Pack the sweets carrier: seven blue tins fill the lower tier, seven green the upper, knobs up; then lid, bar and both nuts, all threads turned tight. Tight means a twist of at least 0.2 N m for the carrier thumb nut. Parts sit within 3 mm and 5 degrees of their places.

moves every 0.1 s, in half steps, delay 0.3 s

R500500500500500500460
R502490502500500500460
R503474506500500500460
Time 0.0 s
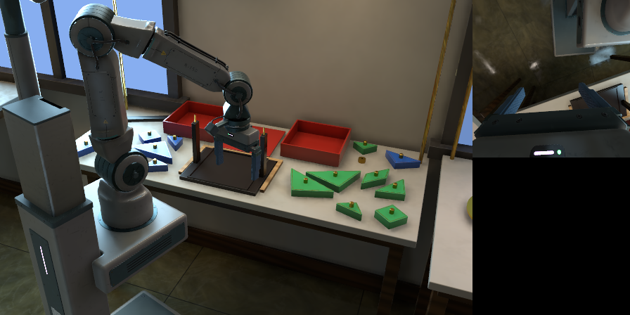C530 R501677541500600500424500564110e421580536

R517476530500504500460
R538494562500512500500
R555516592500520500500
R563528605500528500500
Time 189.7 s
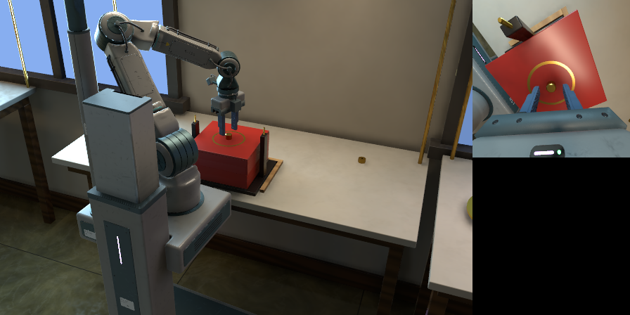C530 R494692632501600500571499571046e413605613

R416492594
R411508595
R411518595e463542510
R410522595e466546517
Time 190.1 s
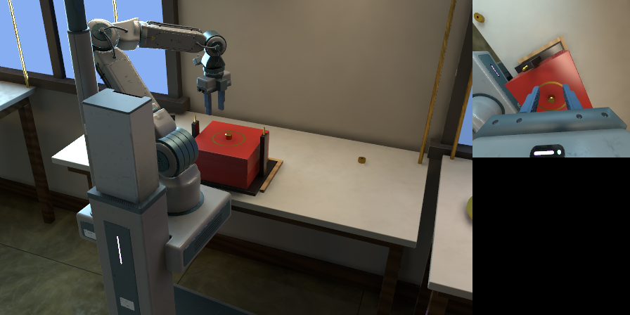C530 R481681647502600500571499571046e403609609

R411524597e474544519
R411524597502498502500e482540520
R411524595502490502500e488536523
R411524595502478500500e493532525
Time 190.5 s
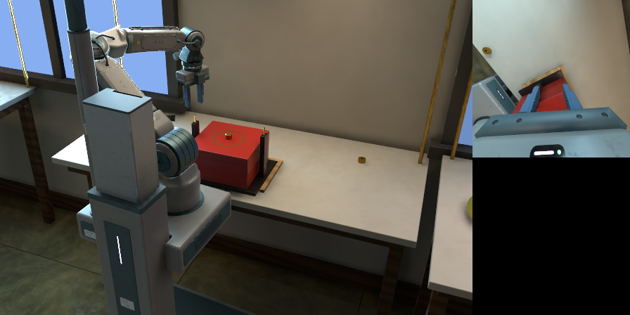C530 R462684667502600500571499571046e394618611

R411524595502468500500e501530530
R411524597500462502500e508532537
R411524597500458502500e513534544
R413526597502456502500e519536548
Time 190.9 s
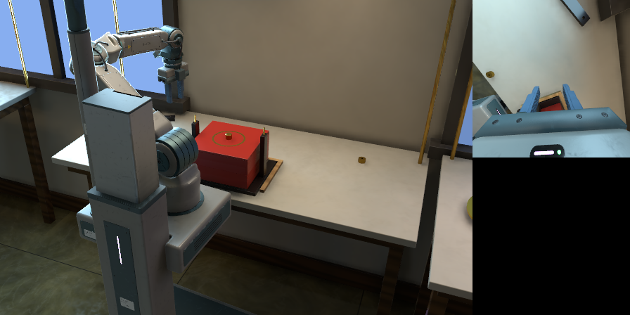C530 R444689688502600500562498578046e391626615

R413528595502456502500e525542553
R414532593502456502500e532548560
R416544592502456502500e537558564
R422558586502460502500
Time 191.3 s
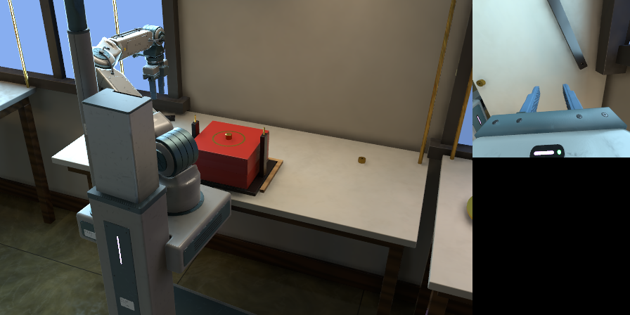C530 R425694709501600500535499594046e394634625

R439576568502468502500
R457586548502476502500
R477572526502484502500
R493550511
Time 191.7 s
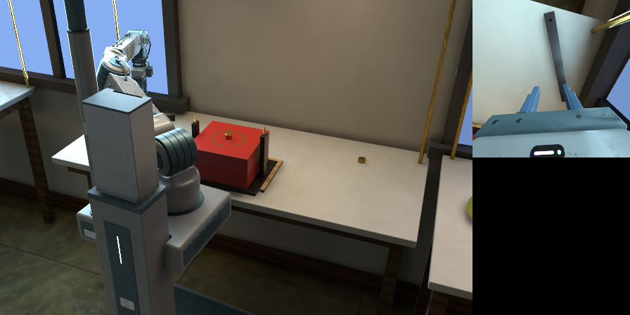C530 R408705728502600500505500600046e402647638

R500524504
hold
hold
hold
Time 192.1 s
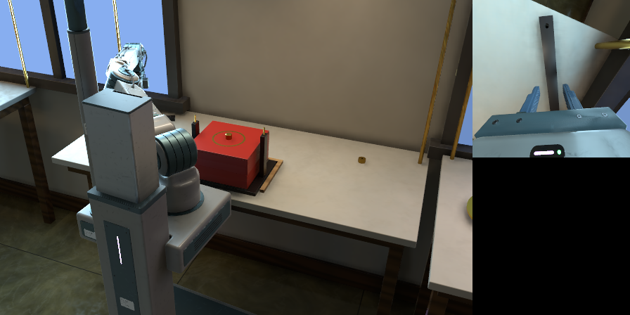C530 R403719733501600500496500600046e407657645

R500512500
R502526500
R502538500
R502542500e494526501
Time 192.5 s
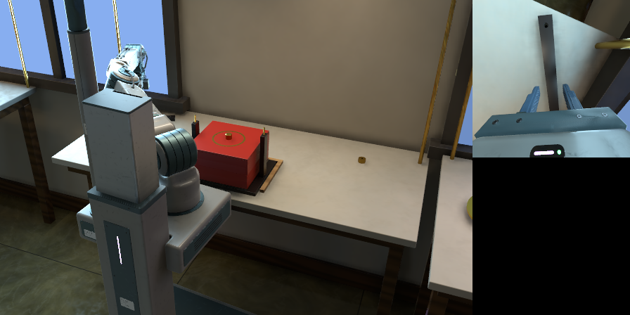C530 R403719733501600501496499600046e407657645

R500542498
R500534500
R500522500
R500512500
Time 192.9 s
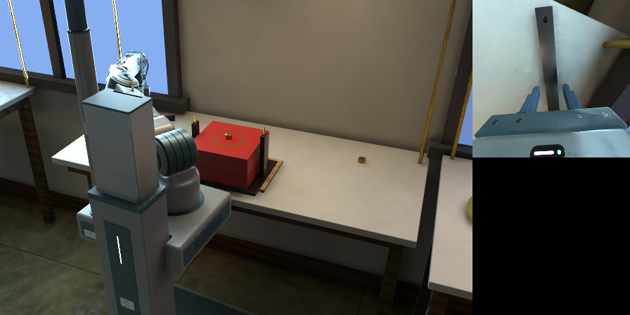C530 R404727733501600501496499600046e406661645

hold
hold
R500500500
hold
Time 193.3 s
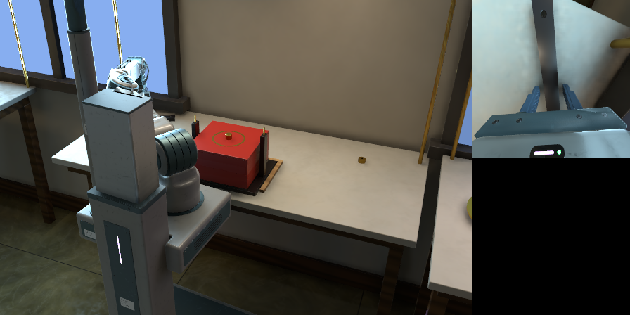C530 R403732733501600501496499600046e405664645

R500500500500500500460
R500500500500500500460
R502500500500500500460
R502500500500500500490
R502500500500500500490
R500500498500500500490
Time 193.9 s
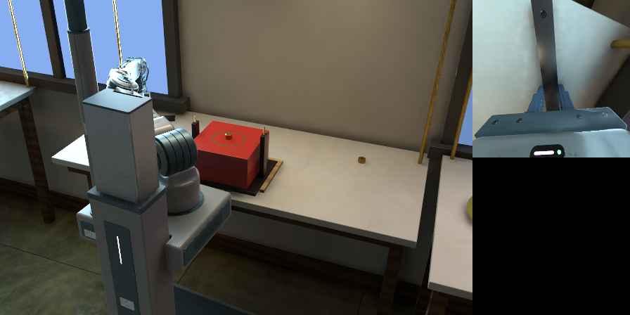C530 R403732733501600501496499600028e405664645

hold
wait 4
R502474498
R507446493
R529422469500504500500
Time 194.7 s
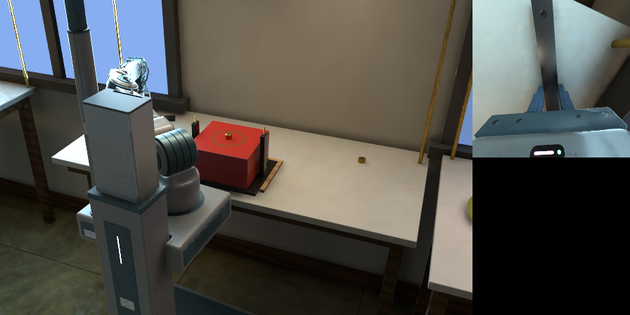C530 R403732733501600501496499600028e405664645

R554414441500508500500e453422447
R571418419500510500500e450420436
R582432410498510500500e463424436
R589444405498510500500e474430441
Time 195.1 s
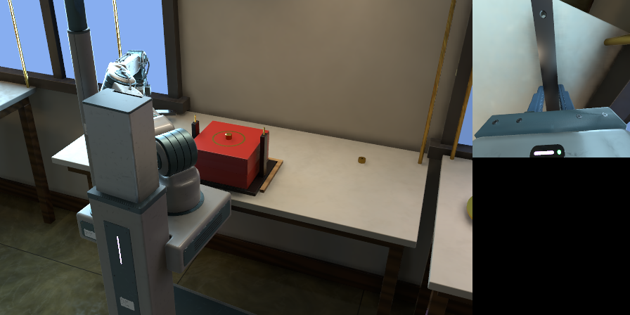C530 R406722730501600501497499600028e403656642

R593450403498512498500e482434444
R591454401498514498500e489440449
R591454401498514498500e497442453
R593454403498514500500e502446458
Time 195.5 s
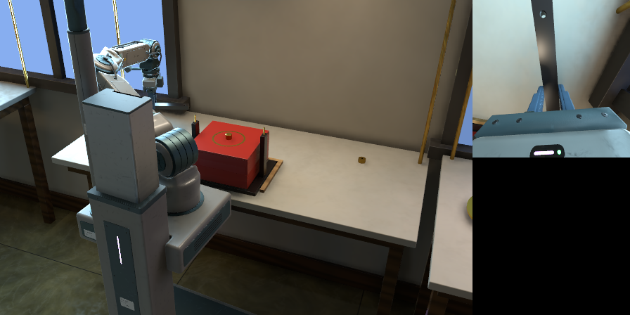C530 R423707712500600501504499600028e394639628

R593452403498514500500e508448463
R591454403498514498500e514450465
R591454403498516498500e517454468
R593454403498516500500e521456472
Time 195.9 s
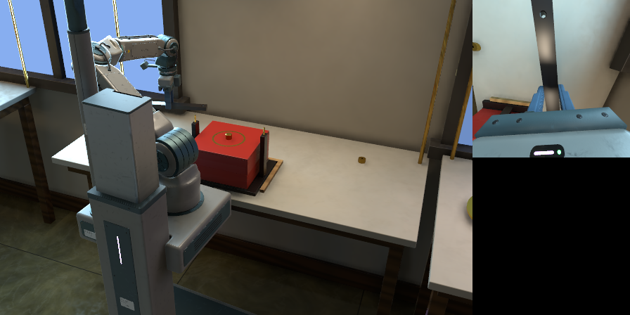C530 R442697690500600501515499599028e393626617

R593454403498514500500e525458476
R591454403498512500500e528458479
R591454403500512500500e532460483
R593458403500512498500
